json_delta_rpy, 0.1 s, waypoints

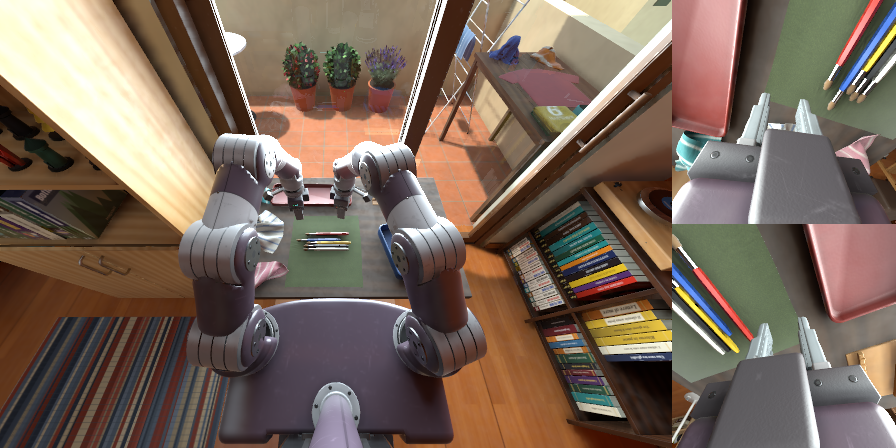R 523 -25 59, 0 1 -100, 97 -25 0, 36. L 512 141 68, 0 0 -100, -99 -15 0, 36. Base. Head 0 57. Camera 13 1 767, 54 0 -84, 0 -100 0

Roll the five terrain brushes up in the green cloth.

{"right": {"position": {"x": 2.9, "y": -3.0, "z": -2.8}, "rotation": {"roll": -0.5, "pitch": 0.7, "yaw": 8.2}}, "left": {"position": {"x": 12.4, "y": -16.2, "z": -5.5}, "rotation": {"roll": 0.0, "pitch": -0.2, "yaw": -5.1}}, "base": {"forward": -0.1, "left": 0.0, "turn_left": 0.0}, "head": {"pan": -0.1, "tilt": 0.0}}
